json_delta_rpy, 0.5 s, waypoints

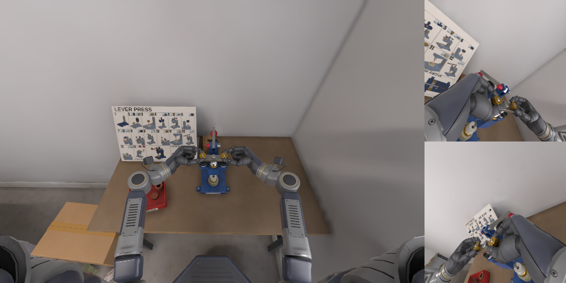R 485 -53 237, 5 99 -12, 100 -5 0, 9, tips 15 31 123, 15 65 125, 7 45 63, -11 43 56, -22 42 51. L 487 43 237, 4 -99 -12, -100 -4 -1, 9, tips 15 -31 124, 15 -64 125, 7 -45 62, -10 -43 56, -22 -41 51. Base. Head 0 49. Camera 111 -1 752, 66 0 -75, 0 -100 0

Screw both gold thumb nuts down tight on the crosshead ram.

{"right": {"position": {"x": -0.4, "y": -1.7, "z": -0.6}, "rotation": {"roll": -0.1, "pitch": 0.1, "yaw": -7.2}, "grip": 0.00, "thumb": {"thumb_x": 5.3, "thumb_y": 38.9, "thumb_z": -20.8}, "index": {"index_x": 8.0, "index_y": -40.7, "index_z": -23.0}, "middle": {"middle_x": -0.1, "middle_y": -0.8, "middle_z": 0.6}, "ring": {"ring_x": 0.3, "ring_y": -0.1, "ring_z": 0.1}, "little": {"little_x": 0.4, "little_y": 0.0, "little_z": 0.0}}, "left": {"position": {"x": 0.8, "y": -0.1, "z": -0.2}, "rotation": {"roll": 0.0, "pitch": 0.0, "yaw": -6.9}, "grip": 0.00, "thumb": {"thumb_x": 6.1, "thumb_y": -40.8, "thumb_z": -21.6}, "index": {"index_x": 8.8, "index_y": 39.6, "index_z": -22.4}, "middle": {"middle_x": 0.0, "middle_y": 0.0, "middle_z": -0.1}, "ring": {"ring_x": -0.1, "ring_y": -0.3, "ring_z": -0.2}, "little": {"little_x": 0.4, "little_y": 0.0, "little_z": 0.0}}, "base": {"forward": 0.2, "left": -0.1, "turn_left": 0.0}}
